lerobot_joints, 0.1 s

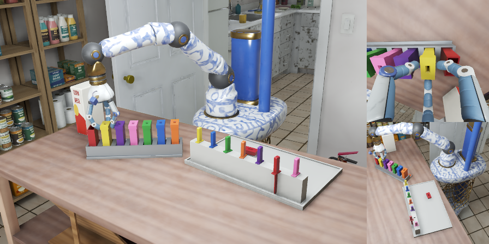R joints 5 44 -23 59 19 83 61, 609 -147 1084, -2 7 -100, 6 -100 -7, 42, tips 0 -29 146, 25 15 146, -25 15 146. Torso joints 580. Base. Camera 1478 846 1611, -74 -55 -38, -59 81 -4
{"j1.pos": 4.8, "j2.pos": 44.2, "j3.pos": -23.3, "j4.pos": 59.0, "j5.pos": 19.2, "j6.pos": 82.5, "j7.pos": 61.1, "grip.pos": 30, "thumb_x.pos": 0.0, "thumb_y.pos": -29.1, "thumb_z.pos": 146.1, "index_x.pos": 25.1, "index_y.pos": 14.5, "index_z.pos": 146.2, "middle_x.pos": -25.1, "middle_y.pos": 15.0, "middle_z.pos": 146.0, "t1.pos": 580.0, "forward.pos": 0.0, "left.pos": 0.0, "turn_left.pos": 0.0}

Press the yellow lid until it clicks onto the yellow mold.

{"j1.pos": 5.0, "j2.pos": 43.9, "j3.pos": -23.3, "j4.pos": 57.2, "j5.pos": 19.1, "j6.pos": 84.4, "j7.pos": 61.4, "grip.pos": 30, "thumb_x.pos": 0.0, "thumb_y.pos": -29.7, "thumb_z.pos": 146.1, "index_x.pos": 24.9, "index_y.pos": 14.2, "index_z.pos": 146.2, "middle_x.pos": -24.9, "middle_y.pos": 14.7, "middle_z.pos": 146.0, "t1.pos": 580.0, "forward.pos": 0.0, "left.pos": 0.0, "turn_left.pos": 0.0}
